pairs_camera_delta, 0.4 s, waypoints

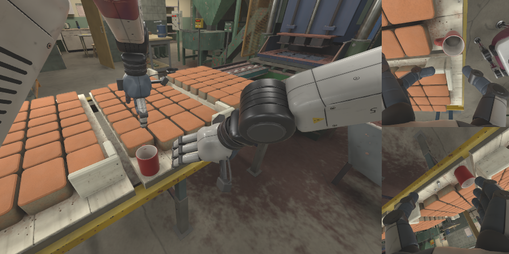R 19 82 420, -37 44 82, -93 -14 -35, 106, tips 0 -62 145, 23 61 147, 0 61 147, -23 61 147. L -166 -32 527, -10 81 58, 43 56 -71, 49, tips 0 41 140, 23 -103 129, 0 -25 131, -23 -103 129. Camera 1285, 0 -82 -57

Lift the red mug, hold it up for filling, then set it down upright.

R: position x=-32 y=+15 z=+35 rotation rx=+10.8 ry=-5.4 rz=-1.8 grip=-1 thumb thumb_x=+0 thumb_y=+0 thumb_z=+0 index index_x=+0 index_y=+0 index_z=+0 middle middle_x=+0 middle_y=+0 middle_z=+0 ring ring_x=+0 ring_y=+0 ring_z=+0 | L: position x=+38 y=+7 z=+38 rotation rx=-0.1 ry=+9.4 rz=+7.8 grip=-18 thumb thumb_x=+0 thumb_y=-15 thumb_z=-11 index index_x=+0 index_y=+0 index_z=+0 middle middle_x=+0 middle_y=+4 middle_z=+0 ring ring_x=+0 ring_y=+0 ring_z=+0
